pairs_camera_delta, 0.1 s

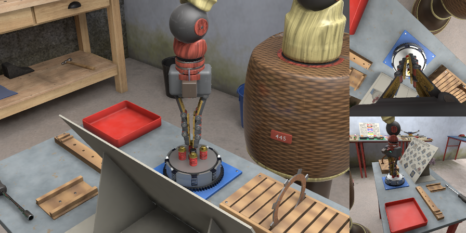R 40 49 988, 4 87 49, 100 1 -9, 6. Camera 620, -3 -87 -49

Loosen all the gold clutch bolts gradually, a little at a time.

position x=+0 y=+1 z=+0 rotation rx=-0.9 ry=-24.4 rz=-13.7 grip=-6
